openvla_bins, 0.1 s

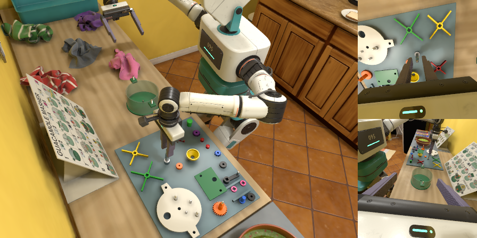R -235 -388 1188, 46 87 -16, -84 38 -39, 128. L -43 113 950, -6 66 75, -52 -66 54, 30. Base. Camera 893, 6 -66 -75

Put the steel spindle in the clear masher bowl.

128 128 128 128 128 128 255 128 134 134 127 129 131 60 128 128 128
